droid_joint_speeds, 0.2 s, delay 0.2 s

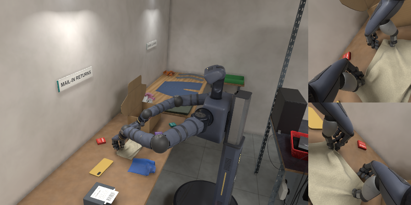R joints 79 -18 -90 59 49 -66 58, 549 250 825, 0 0 -100, 90 44 0, 42, tips 15 18 124, 21 75 125, 4 75 125, -12 76 122, -27 77 109. L joints 93 79 -106 101 86 -40 3, 536 399 830, 1 -1 -100, -94 34 -1, 0, tips 16 -38 125, 23 -53 127, 4 -51 126, -12 -47 122, -28 -49 110. Torso joints 595. Base. Camera -299 1369 1742, 47 -78 -41, -85 -52 3

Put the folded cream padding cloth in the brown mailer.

[0.00, 0.00, 0.00, 0.00, 0.00, 0.00, 0.00, 0.56, 0.000, 0.000, 0.000, 0.000, 0.000, 0.000, 0.000, 0.000, 0.000, 0.000, 0.000, 0.000, 0.000, 0.000, 0.000, 0.00, 0.00, 0.00, 0.00, 0.00, 0.00, 0.00, 1.00, 0.000, 0.000, 0.000, 0.000, 0.000, 0.000, 0.000, 0.000, 0.000, 0.000, 0.000, 0.000, 0.000, 0.000, 0.000, 0.000, 0.000, 0.000, 0.00]
